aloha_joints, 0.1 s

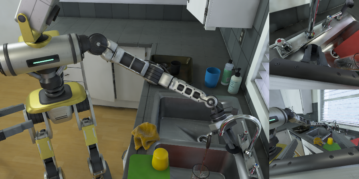R joints 33 30 -11 110 -58 83 -55, 366 -80 507, -22 97 -7, 96 23 16, 110. L joints 24 52 -2 38 -96 37 -48, 509 674 180, 75 15 -64, 19 -98 0, 17. Torso joints 422. Camera 952 52 965, -75 29 -60, 37 93 -2
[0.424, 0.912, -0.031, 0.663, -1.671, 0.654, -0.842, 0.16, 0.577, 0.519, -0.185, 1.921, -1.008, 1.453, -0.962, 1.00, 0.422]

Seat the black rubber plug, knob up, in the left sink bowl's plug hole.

[0.402, 0.930, -0.027, 0.693, -1.671, 0.660, -0.815, 0.00, 0.577, 0.520, -0.184, 1.923, -1.008, 1.453, -0.961, 1.00, 0.422]
